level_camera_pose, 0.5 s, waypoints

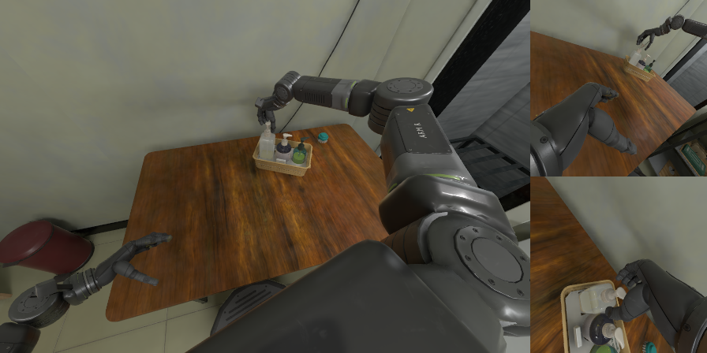R 14 452 645, 5 100 0, -58 3 82, 58, tips 15 10 125, 21 83 126, 4 84 125, -12 84 121, -28 86 109. L -289 538 136, 91 42 4, 5 0 -100, 96, tips 15 13 123, 21 -104 125, 4 -106 125, -12 -107 122, -28 -104 102. Base. Head -28 50. Camera 657, 1 78 63, 100 -1 0
R504613411505600500442503582058t500500500i500500500m500500500r500500500l500500500 L428634284591542504505500400096t500500500i500500500m500500500r500500500l500500500 B500500500 E500500

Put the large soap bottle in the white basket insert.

R513595407505600500442503582081t500489500i500512500m500511500r500511500l501508498 Li500499499
